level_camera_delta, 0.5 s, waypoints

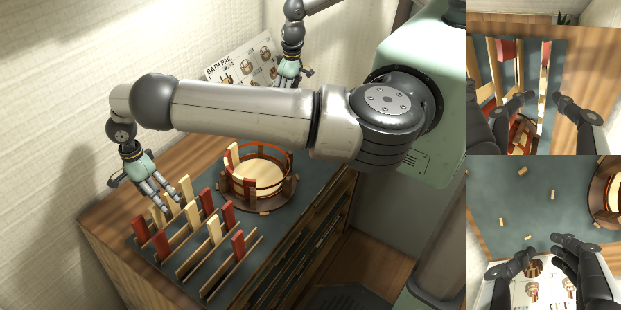R 167 752 1119, 0 100 0, -69 0 -73, 24, tips 0 -22 145, 23 20 146, 0 20 146, -23 20 146. L -284 782 680, 9 99 -7, -77 12 62, 26, tips 0 23 145, 23 -102 129, 0 -21 147, -23 -103 129. Base. Camera 951, -4 68 73, 100 5 0

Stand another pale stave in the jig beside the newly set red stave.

R500500500500500500501t500500500i500500500m500500500r500500500 L503533499500500500491t500496501i500500500m500506500r500500500 B500500500
